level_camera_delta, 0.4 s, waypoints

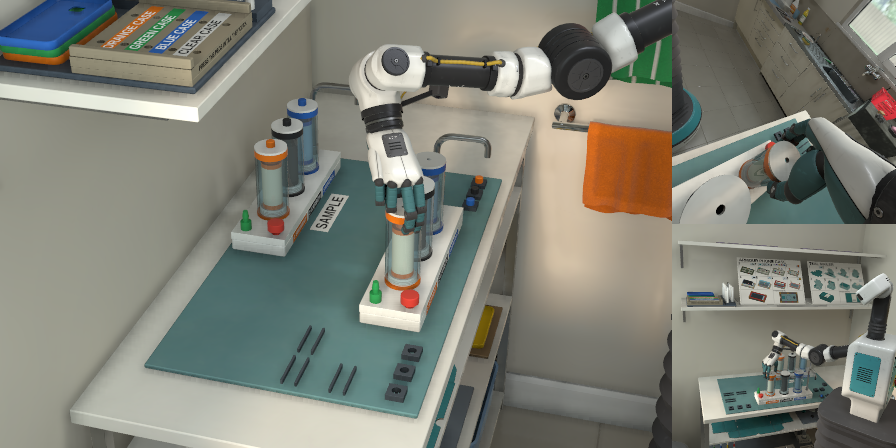R 100 899 1532, 0 100 0, 28 0 -96, 52, tips 14 12 125, 24 79 126, 7 78 126, -10 40 66, -22 39 60. Base. Camera 1889, 0 51 86, 100 1 0

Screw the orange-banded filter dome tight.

R501500502500561500484t504529494i498488497m499488495r500500497l501500497 B500500500
